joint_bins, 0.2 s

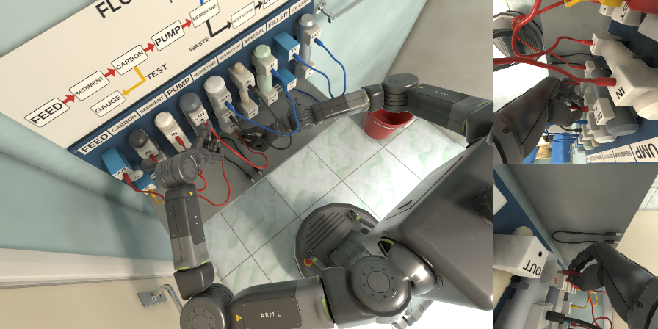R joints 57 14 -77 82 -135 32 31, 561 137 137, 68 73 6, -12 20 -97, 5, tips 14 35 125, 24 55 126, 6 56 126, -10 43 56, -22 42 51. L joints 69 60 -58 94 -78 64 -17, 558 236 300, 64 -76 -15, 23 -1 97, 5, tips 13 -36 124, 25 -52 126, 7 -58 126, -10 -43 56, -22 -42 51. Torso joints 379. Base. Camera 150 337 972, 35 -16 -92, -64 -76 -11

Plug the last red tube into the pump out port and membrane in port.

128 128 128 128 128 128 128 0 128 128 128 128 128 128 128 128 128 128 128 128 128 128 128 127 130 128 131 128 127 129 0 128 128 128 128 128 128 128 128 128 128 128 128 128 128 128 128 128 128 128
